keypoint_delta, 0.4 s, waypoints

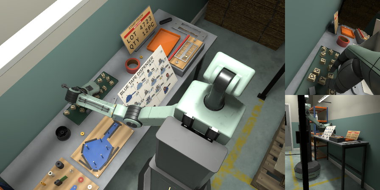R -353 1359 795, -16 97 17, 69 -1 72, 11, tips 19 35 149, 21 77 150, 8 53 89, -13 49 79. Base. Camera 2296, -2 87 50, 100 2 0

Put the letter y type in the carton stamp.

R499529501495499497501500503t500501500i500500500m500500500r500500500 B500500500
